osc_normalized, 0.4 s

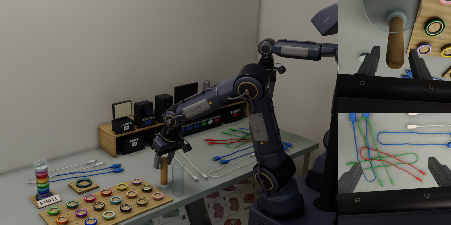R 416 -147 1047, 2 0 -100, -9 100 0, 110. L 416 399 895, 34 0 -94, 0 100 0, 48. Base. Camera -703 1240 1593, 74 -58 -34, -61 -79 0

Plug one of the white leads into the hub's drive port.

[-0.016, 0.461, -0.191, 0.067, -0.139, 0.727, 0.21, -0.006, -0.002, 0.290, 0.000, 0.000, 0.000, 0.13, 0.000, 0.000, 0.000]
